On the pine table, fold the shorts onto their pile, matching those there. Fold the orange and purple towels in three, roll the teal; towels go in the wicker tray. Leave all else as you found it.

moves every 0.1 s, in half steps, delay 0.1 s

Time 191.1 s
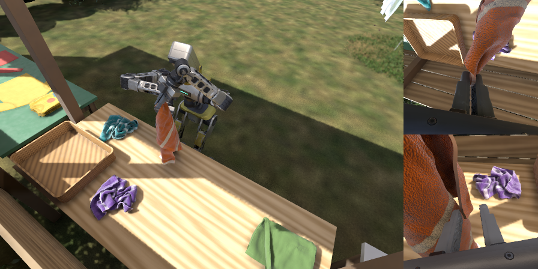C548 R451714450476546415403489522026e396689519 L457659436446582482561523424005e537665457

R497510478
R498510484
R498508488
hold
R500500498
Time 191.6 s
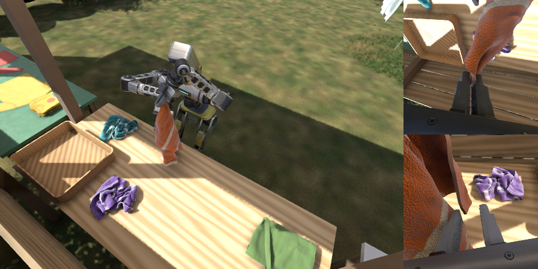C548 R450716445476546415403489522026e396690518 L457659436446582482561523424005e537665457

hold
hold
R500500500
hold
hold
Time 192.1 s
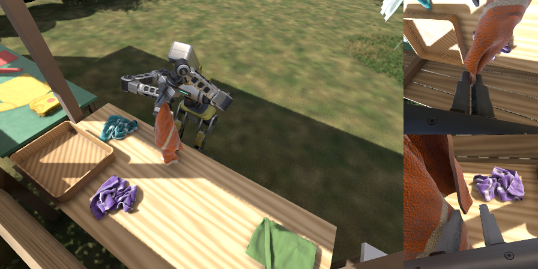C548 R450716445476546415403489522026e396691518 L457659436446582482561523424005e536665457

R500500500500500500495
hold
R502500500500500500495
hold
R502500500500500500497
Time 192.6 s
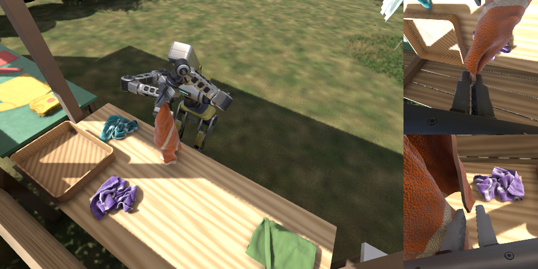C548 R450716445476546415403489522016e396691518 L457659436446582482561523424005e536665457

R500500500500500500495
R500500500500500500496
R500500500500500500497
hold
R500500500500500500497
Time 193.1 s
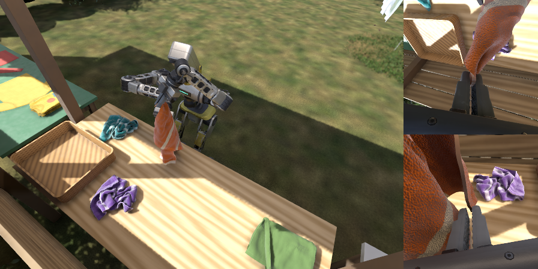C548 R450716445476546415403489522006e396691518 L457659436446582482561523424005e536665457

hold
R502500500
hold
hold
hold
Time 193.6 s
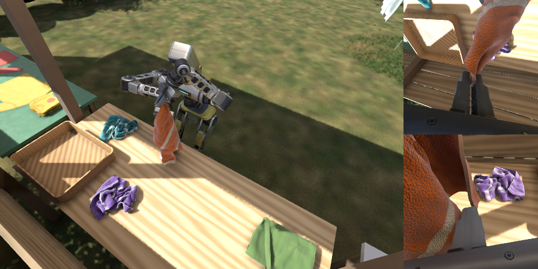C548 R451716445476546415403489522000e397691518 L457659436446582482561523424005e537665457

hold
hold
hold
hold
hold
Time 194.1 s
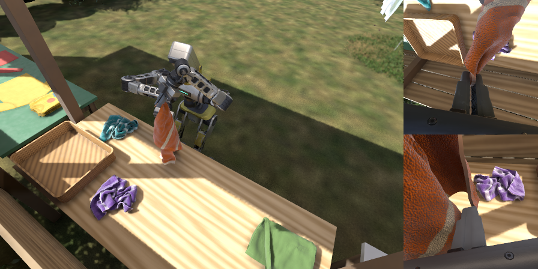C548 R451716445476546415403489522000e397691518 L457659436446582482561523424005e537665457

hold
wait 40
R501498504500500500507
R503496510500500500514
R504492516
R506490517500500500512
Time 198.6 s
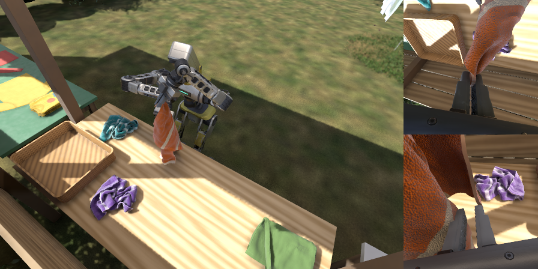C548 R451716446476546415403489522014e397690518 L457659436446582482561523424005e536665457

R507488521
R507488523500500500509
R507488521
R507488519500500500505
R506492515
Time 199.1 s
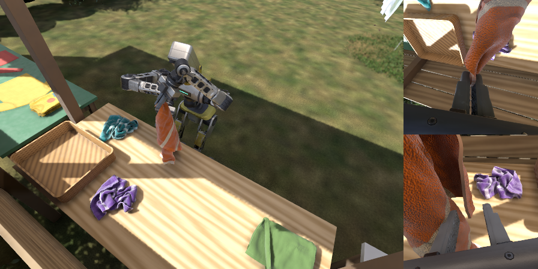C548 R453713452476546415403489522040e397688519 L457659436446582482561523424005e536665457

R504494512
hold
hold
hold
hold
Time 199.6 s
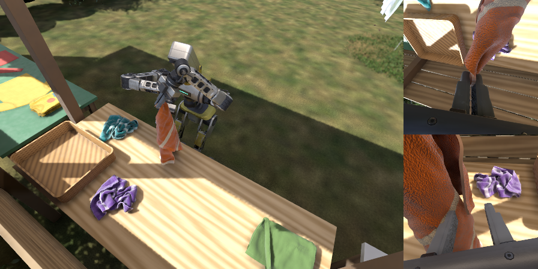C548 R453711454476546415403489521040e397687519 L457659436446582482561523424005e537665457

hold
hold
R502502500
hold
hold
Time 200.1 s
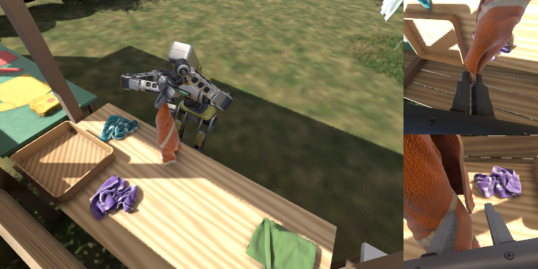C548 R454712454476546415403489521040e397687519 L457659436446582482561523424005e536665457

hold
hold
hold
hold
hold
